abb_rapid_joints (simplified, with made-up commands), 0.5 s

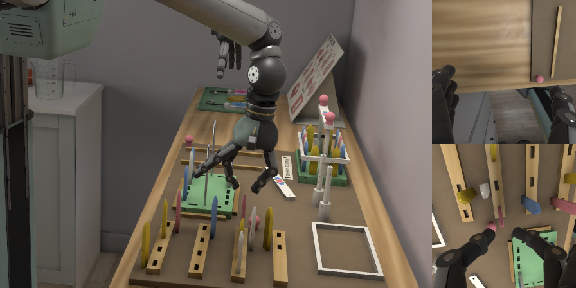R joints 104 22 -129 73 -65 25 -49, 610 -230 135, -10 -2 -99, -98 -16 10, 24, tips 0 -22 145, 23 102 129, 0 20 146, -23 100 132. L joints 144 74 -145 120 -82 10 -139, 407 426 228, 0 0 -100, 0 -100 0, 126, tips 0 76 145, 23 -74 147, 0 -74 147, -23 -74 147. Torso joints 803. Base. Camera 817 -1439 631, -21 92 -32, 97 24 7
T_ROB_R: MoveAbsJ [103.6,22.3,-129.2,72.7,-65.4,25.1,-49.3], v10, fine, tool0;
T_ROB_R: g_MoveTo 24.0;
T_ROB_R: Set_thumb [0.0,-21.7,144.8];
T_ROB_R: Set_index [23.0,102.4,129.2];
T_ROB_R: Set_middle [0.0,20.0,146.1];
T_ROB_R: Set_ring [-23.0,99.6,131.8];
T_ROB_L: MoveAbsJ [143.8,74.1,-144.7,120.5,-81.6,9.5,-139.4], v10, fine, tool0;
T_ROB_L: g_MoveTo 126.1;
T_ROB_L: Set_thumb [0.0,75.7,144.9];
T_ROB_L: Set_index [23.0,-74.1,146.5];
T_ROB_L: Set_middle [0.0,-74.1,146.5];
T_ROB_L: Set_ring [-23.0,-74.1,146.5];
Set_torso [803.0];
Set_base [0.0,0.0,0.0];

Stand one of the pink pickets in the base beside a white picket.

T_ROB_R: MoveAbsJ [99.5,22.8,-126.5,70.0,-66.5,22.7,-52.4], v60, fine, tool0;
T_ROB_R: g_MoveTo 7.7;
T_ROB_R: Set_thumb [0.0,-12.3,144.8];
T_ROB_R: Set_index [23.0,102.5,129.1];
T_ROB_R: Set_middle [0.0,12.3,146.1];
T_ROB_R: Set_ring [-23.0,102.7,128.8];
T_ROB_L: MoveAbsJ [144.0,74.2,-144.7,120.5,-81.8,9.6,-139.5], v10, fine, tool0;
Set_base [-0.1,0.1,0.0];
